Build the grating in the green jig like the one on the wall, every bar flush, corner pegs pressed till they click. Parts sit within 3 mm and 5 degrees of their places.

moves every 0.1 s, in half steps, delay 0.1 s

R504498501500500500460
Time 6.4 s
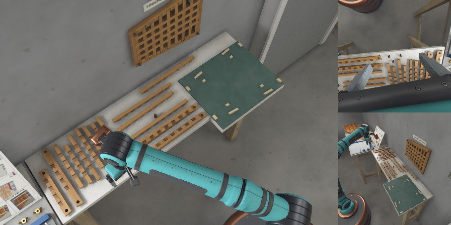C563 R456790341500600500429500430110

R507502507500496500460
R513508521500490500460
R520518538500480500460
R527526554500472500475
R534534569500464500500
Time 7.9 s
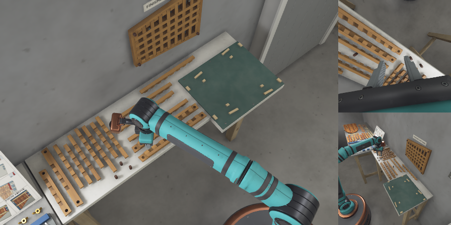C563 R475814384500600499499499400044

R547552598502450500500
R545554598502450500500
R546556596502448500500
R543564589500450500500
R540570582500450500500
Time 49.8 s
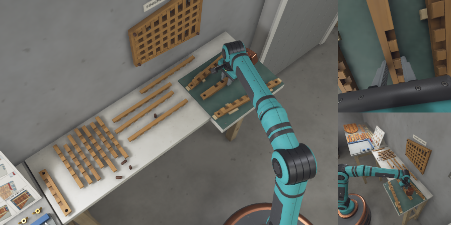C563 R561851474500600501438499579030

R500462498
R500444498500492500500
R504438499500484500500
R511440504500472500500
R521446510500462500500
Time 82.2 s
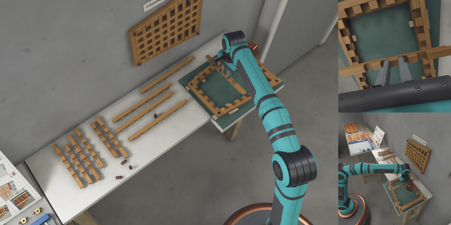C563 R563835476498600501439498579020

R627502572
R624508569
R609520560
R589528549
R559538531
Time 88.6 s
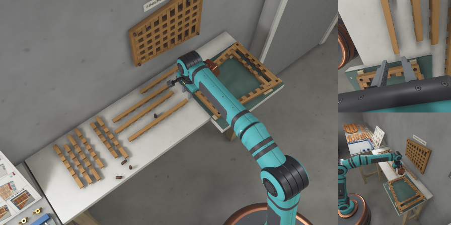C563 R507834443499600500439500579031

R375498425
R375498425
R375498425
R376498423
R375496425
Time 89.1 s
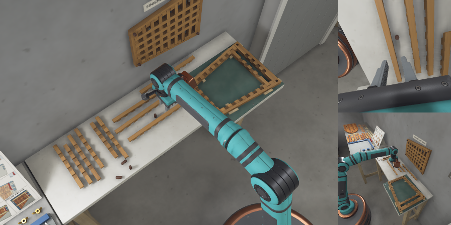C563 R482834428499600500439500579031

R375498425
R375498425
R375498425500500500500
R375498425
R375498425
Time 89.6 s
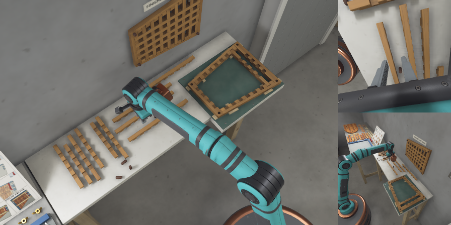C563 R457834412500600500439500579031

R375498425
R377498425
R377496427
R377498427
R377498425
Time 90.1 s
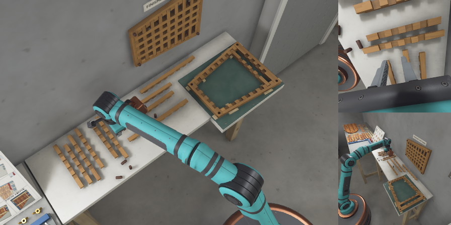C563 R431834397500600500439500579031

R377498425
R379500427
R385504430
R397512439
R416518448500500500500
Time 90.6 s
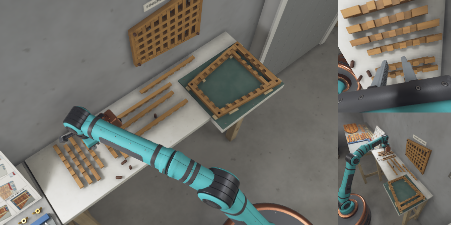C563 R407835383500600500439500579031

R442526463
R465530478
R486522489
hold
R500502498
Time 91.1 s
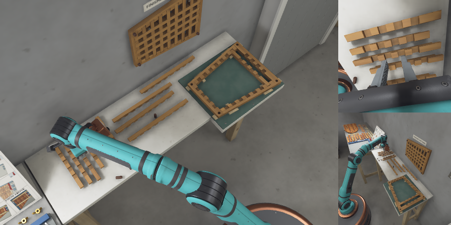C563 R399840378500600500439500579031

hold
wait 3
R504496501
R506496503
hold
R506496501
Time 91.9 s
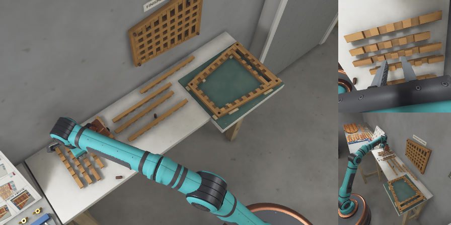C563 R399841378500600500439500579031

hold
hold
hold
R504512501
R504528501
R504544501
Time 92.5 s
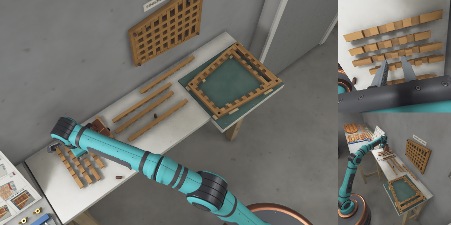C563 R399842378500600500439500579031

R504550501
R504546501
R502536500
R502520500
hold
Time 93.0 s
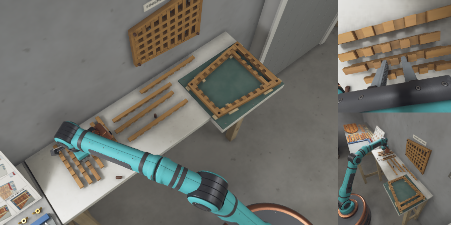C563 R399851378500600500439500579031

hold
R504498501500500500469
hold
hold
hold
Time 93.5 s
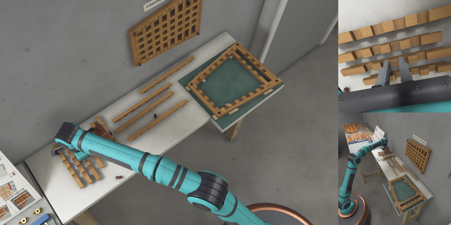C563 R399852378500600500439500579020

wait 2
R502478498
R504458501
R511430504
R524416512
R554418530
R585430546
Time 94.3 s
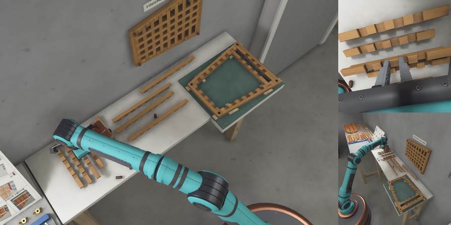C563 R401842379500600500439500579020

R611452561
R624470569
R627486572502500500500
R629494574
R631496572
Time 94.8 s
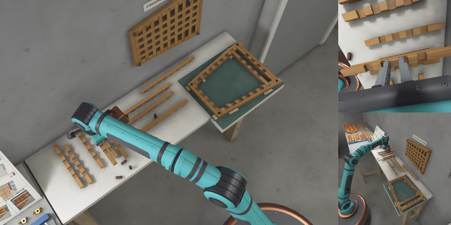C563 R423835392500600500439500579020

R631496574
R631496574
R631496574
R631496572
R631496572
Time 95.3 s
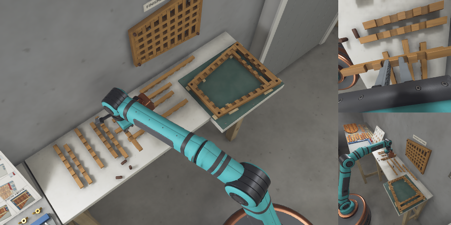C563 R449835407499600500439499579020

R631496572502500500500
R629498574
R629496574
R629498572
R631496572
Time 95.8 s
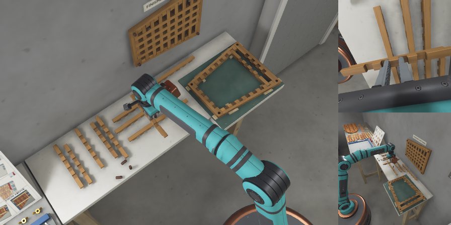C563 R475834423499600501439499579020

R631498572
R629496572
R629496572
R629496572
R629498574
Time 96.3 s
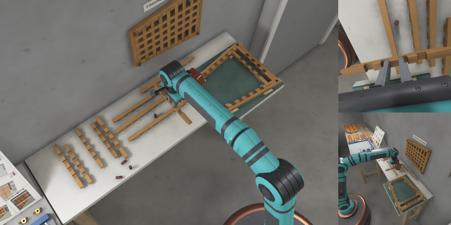C563 R501834438499600501439499579020

R629498572
R629498572
R629496572
R629496572
R627496572502500500500
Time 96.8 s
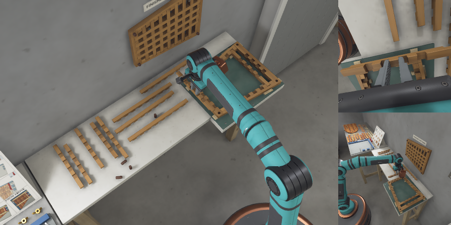C563 R527834453499600501439499579020

R627498572
R627496572
R629498572
R629498572
R627498572
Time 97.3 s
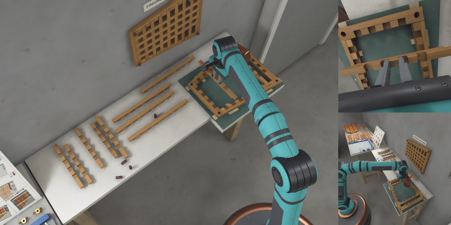C563 R553835469498600501439498579020

R626500569
R620508566
R605518558
R587530548
R557538531502500498500
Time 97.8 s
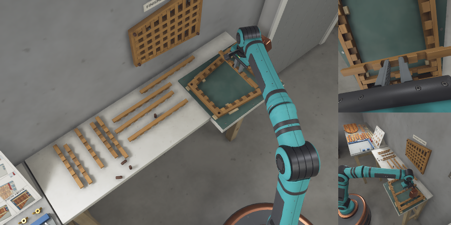C563 R577837483498600501439498579020

R534538516
R515526507
R506512501
hold
hold
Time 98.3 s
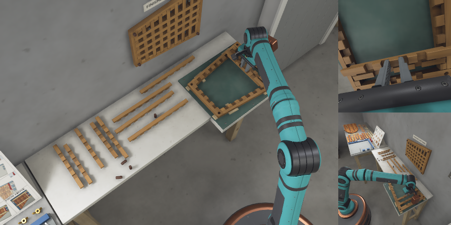C563 R583843486499600502439498579020

hold
hold
hold
R499498496
R497498495
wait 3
R500506498
R500514498
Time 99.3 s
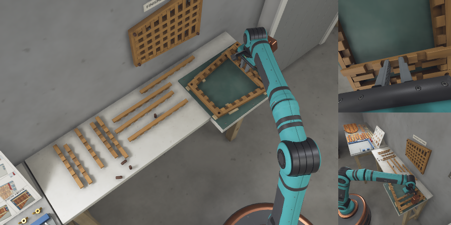C563 R582843486499600502439498579020

R500518498502500502500
R501516496
R501512494
R501508494500500500500
R501508496498500498500
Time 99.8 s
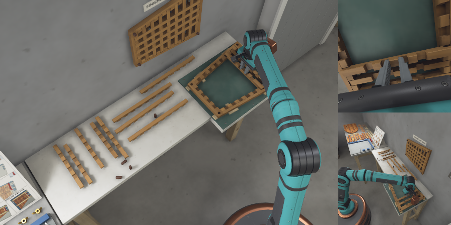C563 R582847486498600503439496579020

R500506498496500497500
R500508498496500497500
R500508498496500497500
R498506498
R498504498
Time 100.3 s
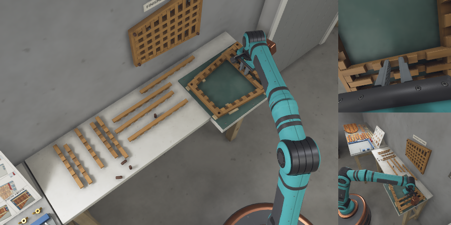C563 R583849486499600500439499579020

hold
hold
hold
R500498498500500500510
R500498498500500500508
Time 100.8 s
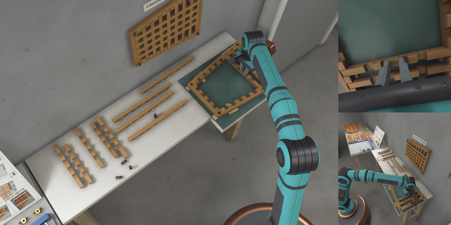C563 R582850486500600500439500579030

hold
R501496496
hold
hold
hold
hold
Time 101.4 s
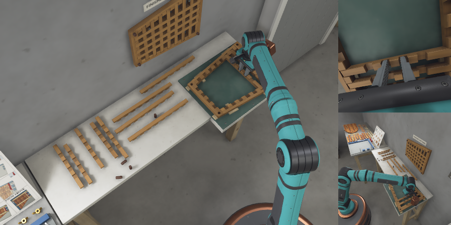C563 R582850486500600500439500579028

R500486498
R500470498
R493446495
R482428489
R458424476502500500503
R426434458
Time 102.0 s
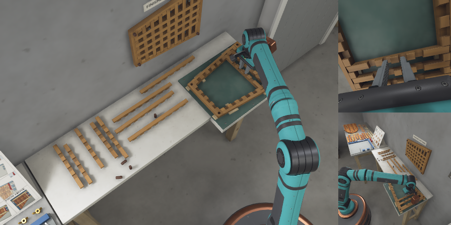C563 R581842485500600500439500579028

R399454443
R382472434
R374484431
R373492428
R371496428
